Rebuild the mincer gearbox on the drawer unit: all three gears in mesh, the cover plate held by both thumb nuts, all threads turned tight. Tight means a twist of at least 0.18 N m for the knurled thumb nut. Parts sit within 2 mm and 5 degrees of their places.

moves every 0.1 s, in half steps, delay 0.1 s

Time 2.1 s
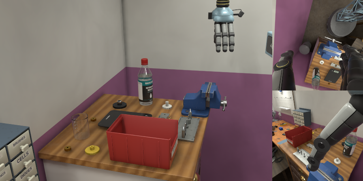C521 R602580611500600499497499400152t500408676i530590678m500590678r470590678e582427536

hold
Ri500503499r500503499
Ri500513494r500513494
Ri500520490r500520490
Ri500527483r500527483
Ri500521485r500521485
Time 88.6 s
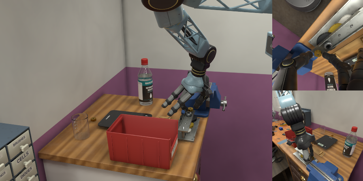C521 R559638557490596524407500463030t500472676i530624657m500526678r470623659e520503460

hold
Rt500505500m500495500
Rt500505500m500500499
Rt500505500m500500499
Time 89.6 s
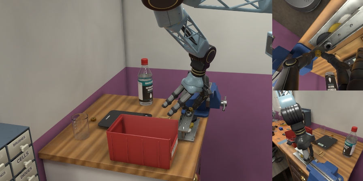C521 R559638557491596525406500467017t500480676i530622659m500521678r470620661e520501460

R497502500500540500500i500498502e506452526
R497500500500540500500i500498502r500504497
R497502500500540500500e508448538
R497502503500540500500
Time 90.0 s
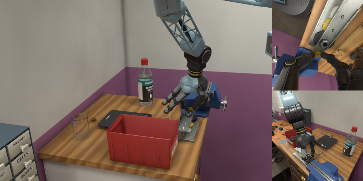C521 R558638557498596526400500494016t500481675i530618662m500520677r470618663e521491466

R500502503499540498500e512444558
R500502503499542498500
R500502503500542500500
R500502503500540500500
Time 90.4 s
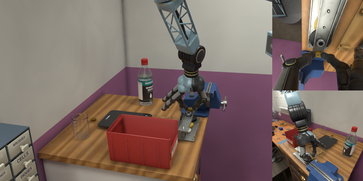C521 R558638557506596526403500523015t500481675i530617663m500520677r470620661e524479476

R501504502499538498500e530444598
R500504503499534498500e527456587
R503504503500526500500e526464580
R503504500498522501500e532464591
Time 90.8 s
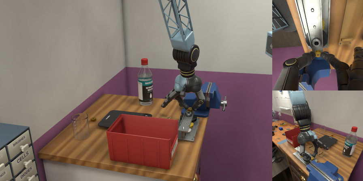C521 R557638557513596524412500548014t500482675i530617663m500519677r470620661e529468493

R504504502497522500500
R504504505499520498500t500502500
R503504503499518498500e551474606
R503504500500516500500m500496499e543484587
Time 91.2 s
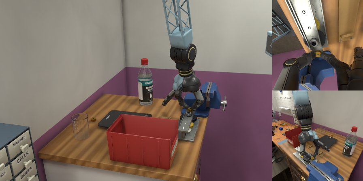C521 R557638557515596522420499560013t500482675i530617663m500519677r470620661e538460513

R504504502498516501500e535492570
R504504502497514500500e526496552
hold
R504506499499504498500
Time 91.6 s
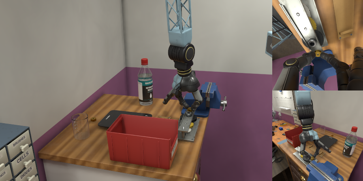C521 R557638558517596520427499569013t500482675i530617663m500518676r470620661e545457526

hold
hold
Rm500497500
Rt500501500m500499500
Rt500499500m500501500
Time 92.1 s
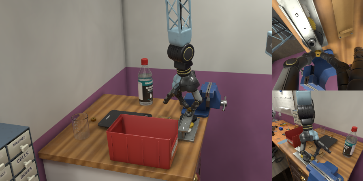C521 R557638557518596519428499570014t500482675i530617663m500519677r470620661e545457527

hold
Rt500498500m500501500
Rt500498500m500501500
Rt500495500m500504500
Rt500495500m500505501
hold
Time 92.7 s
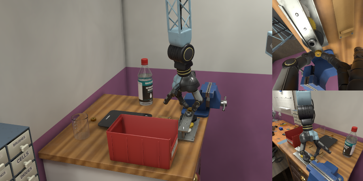C521 R557638558518596519429500570021t500478675i530617663m500522676r470620661e545457527

Rt500499500m500503501
R500500500500498500500m500501500
R500500500500492500500t500498500i500502498r500501499e491502484
R502500499500486500500t500497500i500505496m500500501r500503498e481506466
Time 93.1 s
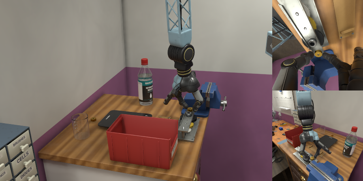C521 R557638558518596519428500569026t500476675i530617663m500525677r470620661e545458527

R502500499500482500500i500506495m500499501r500503497
R502500499500482500500t500498501m500500501r500504497
R500500497500482500500i500502498
R499500498500482500500i500503497e445538386
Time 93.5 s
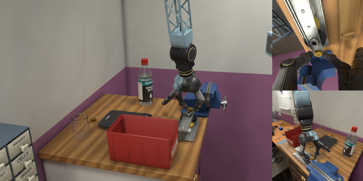C521 R558639557516597521420500560029t500473676i530622660m500526678r470624658e539460517

R500498500500480500500t500499500e454540397
R500498500503478500500r500501499e466536414
R503500500503472500500i500504496
R502500499500466500500e469548411
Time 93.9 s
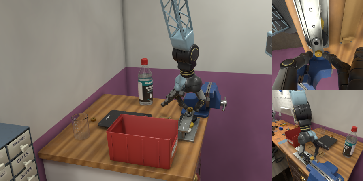C521 R558638557512597523412500547030t500472676i530622660m500526678r470623659e531467497

R500496482500460500500r500502498
R499490462502460499500
R504490465503472500500
R514496483503488500500r500503497
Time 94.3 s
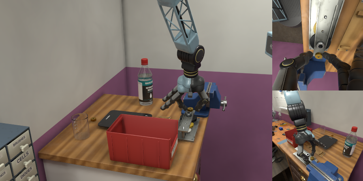C521 R558637552506597525402500522030t500472676i530622660m500526678r470623659e525476476

R519504510
R513510528
R512508532
R516504531
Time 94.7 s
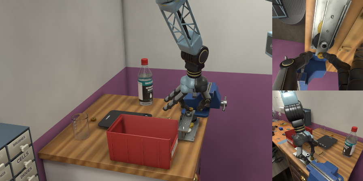C521 R560638554505596526402500519030t500472676i530622660m500526677r470622659e524481471

R525504536
R528506534
R499510530m500495501
R455510528m500492500e507478542
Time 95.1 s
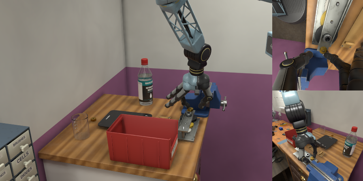C521 R564637560504596526402499519036t500472676i530622660m500531678r470622659e523483476

R444506508m500494500e511468525
R467500483499500498500m500499500e507476496
R486498465m500501500
R483498462t500501500m500502500
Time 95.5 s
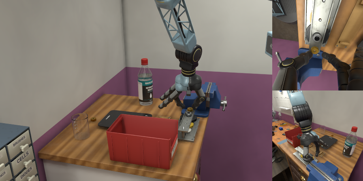C521 R556638560505596526402500519030t500471676i530622660m500524678r470622659e524479480

R474498467
R470494471t500504499
R476494478t500506499
R489496491
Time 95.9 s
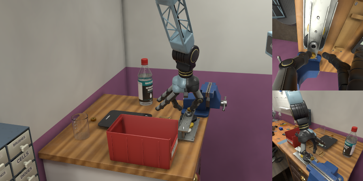C521 R551637554505597526402500519032t500471676i530622660m500525678r470622659e526475476

Rt500501500
hold
hold
R526500494
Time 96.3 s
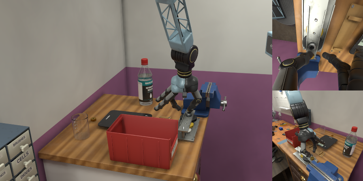C521 R550637553505597526402500519029t500473676i530622660m500525678r470622659e526474476

R563500488e485542455
R564502498
R534508518
R514510532
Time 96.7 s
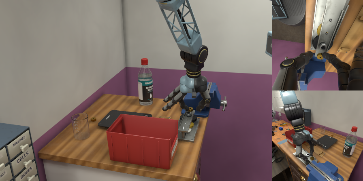C521 R560637552505597526402500519029t500473676i530622660m500526678r470622659e524480471

R514506535
R527502535
R529506531
R500510531m500494501
